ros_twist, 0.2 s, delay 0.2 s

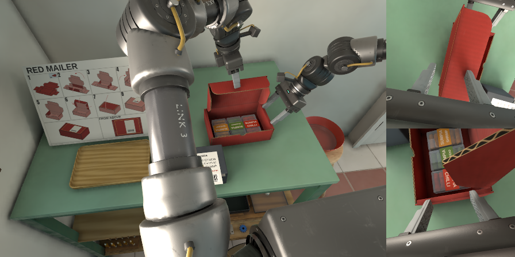R 565 -97 74, 2 55 -83, 100 0 2, 70. L 624 39 220, 5 -24 -97, -100 2 -6, 55. Base. Camera 58 261 706, 62 -8 -78, -18 -98 -4

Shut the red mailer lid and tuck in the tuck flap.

right_twist: {linear: {x: 0.000, y: 0.000, z: 0.000}, angular: {x: 0.00, y: 0.00, z: 0.00}}
right_gripper: {position: 0.070}
left_twist: {linear: {x: -0.060, y: 0.000, z: -0.051}, angular: {x: 0.00, y: -0.33, z: 0.10}}
left_gripper: {position: 0.055}
cmd_vel: {linear: {x: 0.000, y: 0.000}, angular: {z: 0.00}}
